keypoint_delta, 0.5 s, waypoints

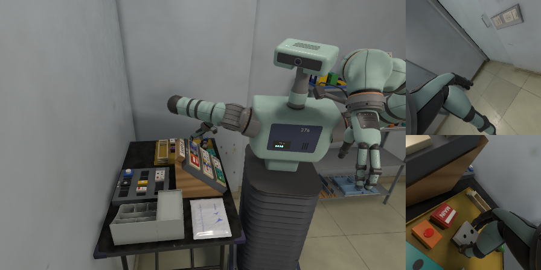R -32 723 1214, -1 100 0, -99 -1 -13, 39, tips 13 13 104, 17 65 105, 3 65 105. L 301 281 389, 0 100 0, 12 0 99, 81, tips 13 10 103, 18 -89 104, 3 -90 105. Base. Camera 783, 0 47 88, 100 -1 0

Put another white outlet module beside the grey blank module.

R457452494486500499515500502t502523495i500485497m500492498 L500500500 B500500500
